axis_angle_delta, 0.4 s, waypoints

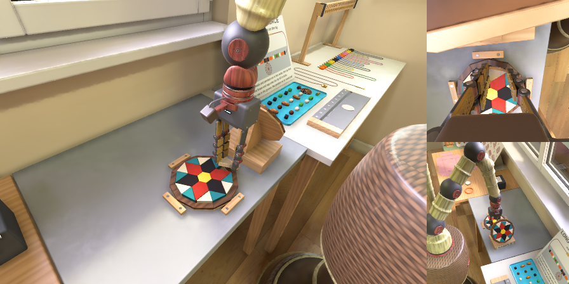R 351 315 817, 0 1 -100, -92 -40 -1, 34. Camera 7 527 1202, 69 -33 -64, -39 -92 5

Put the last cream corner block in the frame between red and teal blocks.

position: 0.0 0.1 -0.9; rotation: -0.09 0.03 1.00 0.5; gripper: 3.3
